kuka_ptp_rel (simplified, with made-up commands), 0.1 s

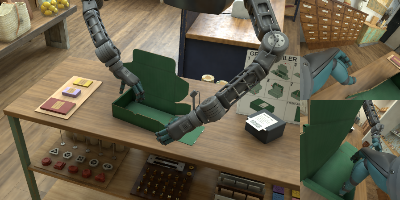R joints 68 36 -97 86 -72 45 121, 486 -55 955, -3 2 -100, -6 100 2, 96, tips 15 -10 124, 19 103 125, 4 99 126, -13 87 124. L joints 49 43 -74 67 123 -31 -3, 607 178 938, -19 -74 -65, -98 12 15, 42, tips 15 -19 125, 21 -75 125, 4 -75 125, -12 -76 122. Torso joints 511. Base. Camera 1488 665 1776, -70 -44 -57, -53 85 1

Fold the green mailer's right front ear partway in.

R: GRIP(96.0)
R: SET_middle({middle_x -0.2, middle_y 1.5, middle_z 0.4})
R: SET_ring({ring_x 0.0, ring_y 3.6, ring_z -0.8})
